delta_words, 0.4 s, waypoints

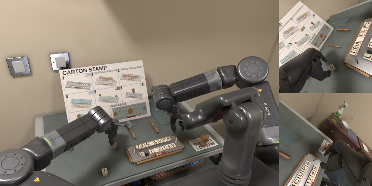R 191 612 720, 1 100 0, 92 -1 39, 13, tips 16 27 125, 15 67 125, 6 44 74, -10 40 66, -22 39 59. L -90 660 703, 0 100 5, -16 5 -99, 18, tips 15 -23 125, 15 -70 125, 6 -43 74, -10 -40 66, -21 -39 60. Base. Camera 723, 2 52 85, 100 -4 0

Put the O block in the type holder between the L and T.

R right 0 close 1t500500500i500500500m500499499r500500500l500500499 L right 4 down 30 tipaway 0 close 1t500500500i500500500m500500499r500500500l500500500 B500500500
